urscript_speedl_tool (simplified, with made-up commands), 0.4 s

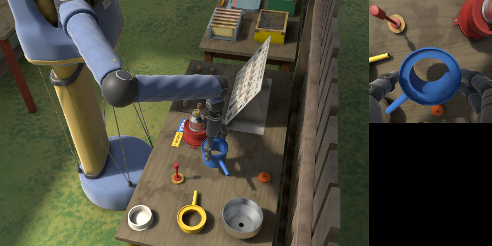R 84 1348 1199, 1 100 0, 45 0 89, 116, tips 0 -72 177, 15 66 178, -15 66 178. Base. Camera 1507, -3 71 71, 100 4 0

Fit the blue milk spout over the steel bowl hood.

speedl(in_tool([0.057, 0.061, -0.160, 0.00, 0.00, -1.50]), a=5)
rq_move(86)
set_thumb([0.000, 0.000, 0.000])
set_index([0.000, 0.000, 0.000])
set_middle([0.000, 0.000, 0.000])
set_base([0.000, 0.000, 0.000])
